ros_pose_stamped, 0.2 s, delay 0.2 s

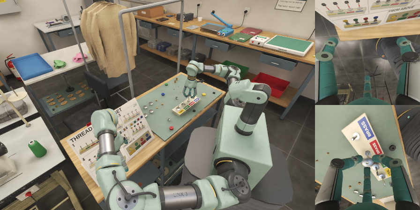R 326 -481 899, 0 0 -100, -9 100 0, 27, tips 0 -22 146, 19 10 146, -19 10 146. L 516 213 1006, 0 0 -100, 0 -100 0, 142, tips 0 82 147, 71 -41 147, -71 -41 147. Base. Camera 181 517 1664, 29 -70 -66, -93 -36 -3
right_pose: {position: {x: 0.3263, y: -0.4811, z: 0.8986}, orientation: {x: -0.045, y: 0.999, z: -0.001, w: 0.002}}
right_gripper: {position: 0.0271}
right_thumb: {thumb_x: 0.0000, thumb_y: -0.0218, thumb_z: 0.1460}
right_index: {index_x: 0.0190, index_y: 0.0104, index_z: 0.1458}
right_middle: {middle_x: -0.0188, middle_y: 0.0098, middle_z: 0.1461}
left_pose: {position: {x: 0.5162, y: 0.2129, z: 1.0061}, orientation: {x: -1.000, y: 0.000, z: 0.001, w: 0.001}}
left_gripper: {position: 0.1421}
left_thumb: {thumb_x: 0.0000, thumb_y: 0.0820, thumb_z: 0.1466}
left_index: {index_x: 0.0711, index_y: -0.0410, index_z: 0.1465}
left_middle: {middle_x: -0.0711, middle_y: -0.0410, middle_z: 0.1465}
base: {forward: 0.0000, left: 0.0000, turn_left: 0.000}

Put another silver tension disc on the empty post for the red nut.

right_pose: {position: {x: 0.3254, y: -0.4808, z: 0.8924}, orientation: {x: -0.045, y: 0.999, z: -0.001, w: 0.002}}
right_gripper: {position: 0.0117}
right_thumb: {thumb_x: 0.0000, thumb_y: -0.0183, thumb_z: 0.1448}
right_index: {index_x: 0.0149, index_y: 0.0077, index_z: 0.1439}
right_middle: {middle_x: -0.0148, middle_y: 0.0074, middle_z: 0.1447}
left_pose: {position: {x: 0.5163, y: 0.2130, z: 1.0060}, orientation: {x: -1.000, y: 0.000, z: 0.001, w: 0.000}}
base: {forward: 0.0000, left: 0.0001, turn_left: 0.000}
